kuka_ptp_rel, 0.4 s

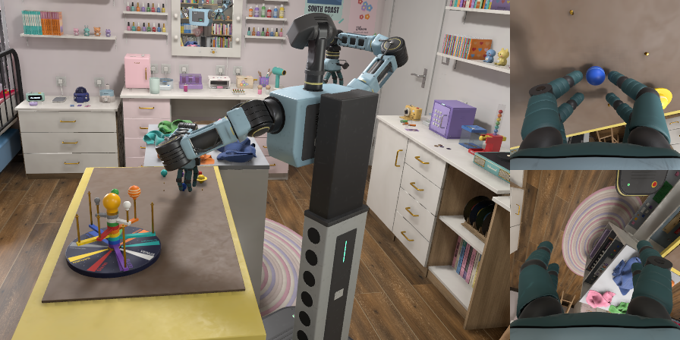R joints 15 130 -8 102 -50 91 94, 354 -442 371, 0 0 -100, 0 100 0, 112, tips 19 -66 131, 19 66 131, -19 66 131, -19 -66 131. L joints 46 53 -61 105 -116 89 -6, 438 244 33, 0 0 -100, 62 -78 0, 34, tips 18 25 131, 19 -25 131, -19 -25 131, -19 25 131. Torso joints 723. Base. Camera -1008 1180 766, 70 -62 -36, -65 -76 5

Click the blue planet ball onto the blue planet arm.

L: PTP_REL {A1 0.01, A2 -0.18, A3 -0.07, A4 -0.26, A5 -0.09, A6 -0.07, A7 -0.06}
L: GRIP(33.8)
